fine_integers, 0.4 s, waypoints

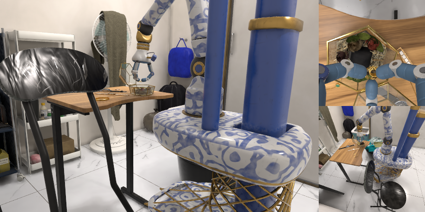R 427 -8 752, 3 12 -99, 60 79 11, 15, tips 0 -17 132, 13 8 132, -13 7 132. Base. Camera -406 757 875, 66 -72 -21, -74 -68 2
42668,-828,75191,-9862,-29683,-1906,1538,0,-1685,13173,1335,767,13175,-1297,715,13203,0,0,0

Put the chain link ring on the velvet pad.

42688,-982,74931,-9868,-29686,-1905,80,0,-1311,12941,791,455,12839,-788,332,12807,11,-3,0
